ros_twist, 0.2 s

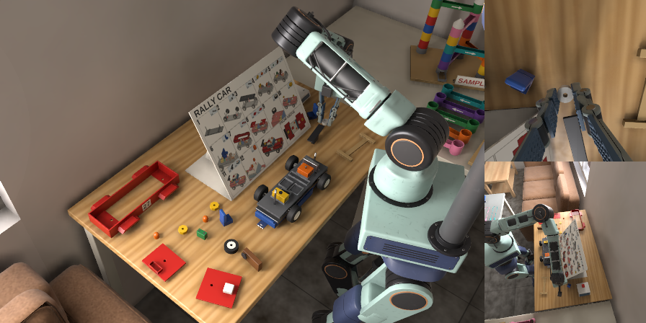R 250 -428 45, 0 -1 -100, -97 22 0, 22. Base. Camera 192 845 1138, 18 -66 -73, -96 -28 1

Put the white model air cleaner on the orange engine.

twist: {linear: {x: 0.010, y: 0.099, z: 0.171}, angular: {x: 0.01, y: 0.00, z: -0.08}}
gripper: {position: 0.017}
cmd_vel: {linear: {x: 0.000, y: 0.000}, angular: {z: 0.00}}
